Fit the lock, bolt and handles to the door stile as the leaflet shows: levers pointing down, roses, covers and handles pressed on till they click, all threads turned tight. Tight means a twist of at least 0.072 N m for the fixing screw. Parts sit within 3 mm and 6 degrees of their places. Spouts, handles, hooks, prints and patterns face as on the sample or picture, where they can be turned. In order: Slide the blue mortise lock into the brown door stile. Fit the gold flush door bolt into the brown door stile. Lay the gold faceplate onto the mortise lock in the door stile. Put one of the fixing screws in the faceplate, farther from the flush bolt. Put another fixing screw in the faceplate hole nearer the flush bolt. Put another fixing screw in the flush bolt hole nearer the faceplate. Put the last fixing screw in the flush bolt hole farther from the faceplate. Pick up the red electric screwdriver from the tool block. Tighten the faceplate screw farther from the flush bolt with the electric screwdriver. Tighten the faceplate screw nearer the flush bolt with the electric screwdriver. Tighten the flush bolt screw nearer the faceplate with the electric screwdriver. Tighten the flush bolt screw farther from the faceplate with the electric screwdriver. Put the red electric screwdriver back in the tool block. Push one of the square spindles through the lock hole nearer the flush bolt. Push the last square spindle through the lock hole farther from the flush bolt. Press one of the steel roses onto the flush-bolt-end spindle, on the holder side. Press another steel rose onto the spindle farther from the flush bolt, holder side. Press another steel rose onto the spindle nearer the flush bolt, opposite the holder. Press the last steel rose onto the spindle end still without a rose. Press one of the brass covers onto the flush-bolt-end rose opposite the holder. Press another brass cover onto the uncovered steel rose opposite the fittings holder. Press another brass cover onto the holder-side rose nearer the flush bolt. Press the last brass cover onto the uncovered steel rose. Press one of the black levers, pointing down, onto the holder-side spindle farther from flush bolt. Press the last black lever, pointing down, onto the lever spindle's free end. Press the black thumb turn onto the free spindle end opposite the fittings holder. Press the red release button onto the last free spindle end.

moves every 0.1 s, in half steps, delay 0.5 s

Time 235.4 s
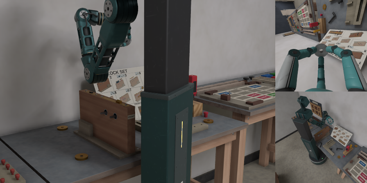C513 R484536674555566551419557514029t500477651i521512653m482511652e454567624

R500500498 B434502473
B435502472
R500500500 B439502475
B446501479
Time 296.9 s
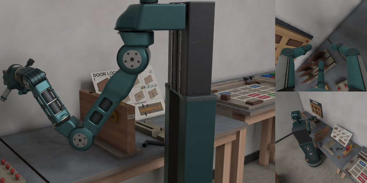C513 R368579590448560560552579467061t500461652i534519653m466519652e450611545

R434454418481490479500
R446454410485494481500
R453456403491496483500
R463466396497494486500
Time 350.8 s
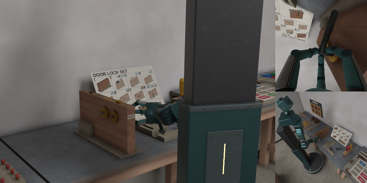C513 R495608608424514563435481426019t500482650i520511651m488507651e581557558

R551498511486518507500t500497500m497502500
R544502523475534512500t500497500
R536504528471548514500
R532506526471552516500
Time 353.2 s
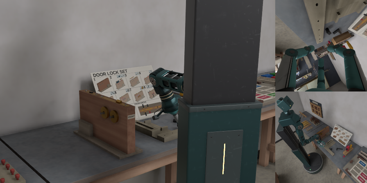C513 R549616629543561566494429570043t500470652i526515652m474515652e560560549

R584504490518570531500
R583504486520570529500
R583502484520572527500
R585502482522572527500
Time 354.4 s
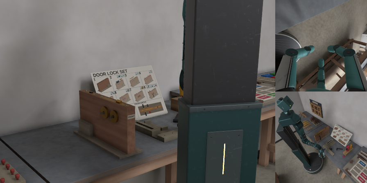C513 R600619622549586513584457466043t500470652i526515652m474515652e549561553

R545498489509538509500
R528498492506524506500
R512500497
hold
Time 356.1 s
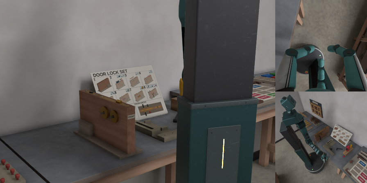C513 R614620633533594503548486414043t500470652i526515652m474515652e554561572

B550503566
B543502557
R502500496 B534502545
B524501532
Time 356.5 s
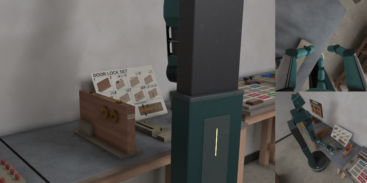C513 R586620666532594510565486426043t500470652i526515652m474515652e541561592

R506498496 B512501516
hold
hold
hold
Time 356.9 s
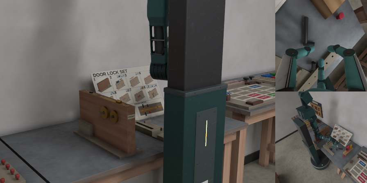C513 R557620688530594515578485439043t500470652i526515652m474515652e525561608

hold
hold
hold
hold
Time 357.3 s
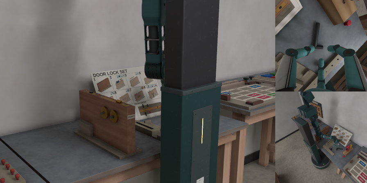C513 R550620692529594516580485442043t500470652i526515652m474515652e520561613

hold
B500500500
R500508500
R500518500
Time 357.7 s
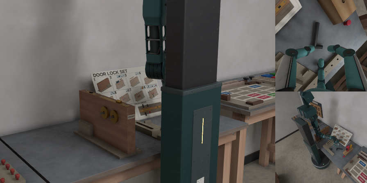C513 R550620692529594516580486442043t500470652i526515652m474515652e520561612

R502532500
R502538498
R502534498
R502522498
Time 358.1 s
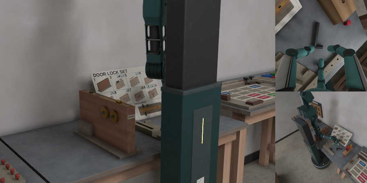C513 R550620692529594517580486442043t500470652i526515652m474515652e520561612

R500512500
R500506500
R500504500
hold
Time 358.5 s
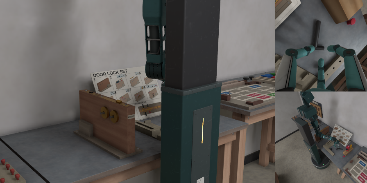C513 R550627692529594516580485442043t500470652i526515652m474515652e520561613

hold
R500500500
hold
hold
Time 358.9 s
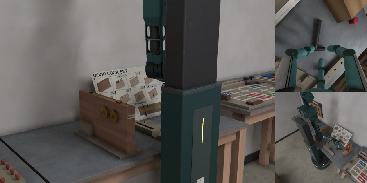C513 R550629692529594516580486442043t500470652i526515652m474515652e520561613

R498510500500500498500
R498522500
R496540500
R494550500
R494548500
R496536500t500503500i499499500m502499500
R498526500502500500500t500505500i497498500m504498500
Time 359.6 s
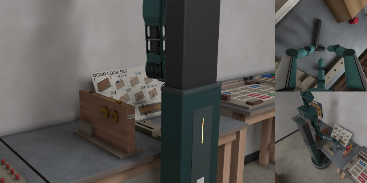C513 R550630692529594516580485442043t500470652i526515652m474515652e520561613

R500520500
R500512500t500505500i497498500m504498500
R500506500t500504500i497498500m503498500
Rt500504500i497498500m503498501
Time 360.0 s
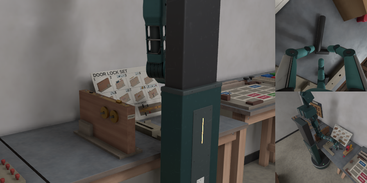C513 R550639692530594516580485442043t500470652i526515652m474515652e521561615

Rt500504500i497498500
R500506498t500504500i497498500m503499501
Rt500502501i497498501m499501501
Rt500498500i497498500
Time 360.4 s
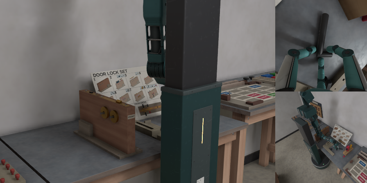C513 R549643692530594517580485442034t500475652i523513652m478513652e522561616

Ri496498500
Ri495497500
Ri498499500
Rt500510496i487492492m512493494
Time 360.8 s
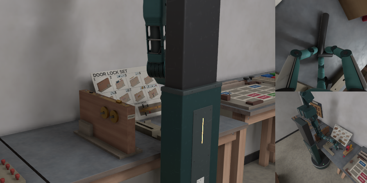C513 R549643692530594517580485442025t500480652i519511652m482511652e522561616

Rt500522489i474485481m526485484
R500502500t500529482i466480470m535480473
R500490500t500527484i467481472
R498478498m533481474
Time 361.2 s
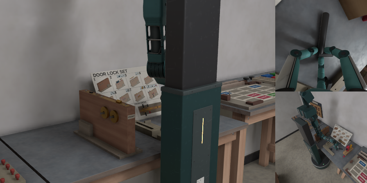C513 R549643692530594517580485442023t500480652i516509653m482510651e522561616

R486464497502502502500t500521488i472484478m527485481
R468454494502504504500t500517491i476486483m523487485
R443446486499506508500t500519490i474485481m525486483
R424440475493506511500t500522488i471484478m529484480
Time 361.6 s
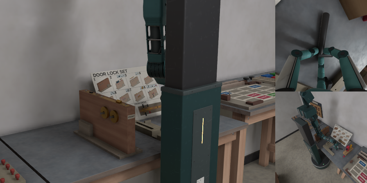C513 R549643692530594517580485442017t500483651i513507651m484509650e522561616

R420432467485504513500t500525485i468482474m532482476
R423426461481504515500t500526484i467481472m533482474
R429420459479502515500m533482474
R433418459479502513500
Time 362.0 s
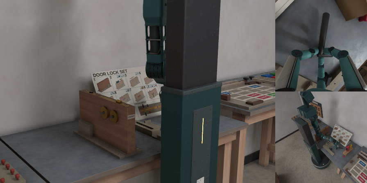C513 R546637692529594517580487441017t500483650i513507651m484509650e520561613

R433416459481502513500
R433416459483502513500
R433416457485498513500
R431418457487496513500
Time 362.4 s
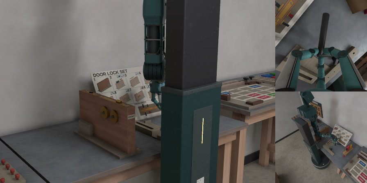C513 R530623685521598508579488439016t500483651i513507651m484509650e517561606

R429422455487494513500
R425426453489492515500
R422430451491488515500t500524485i467481471m532483476
R420434449491482517500i466481471m532484476
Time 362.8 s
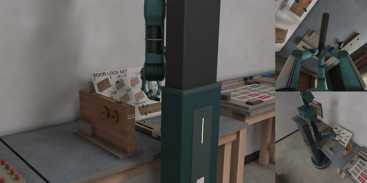C513 R516606676512599495579488440016t500483651i513507651m484509650e517561604

R418438446491476517500i466481471m532484476
R416444444489472519500t500523486i466481471m532484476
R416452440487464519500m532484476
R412458438487458519500i466481470m532484476
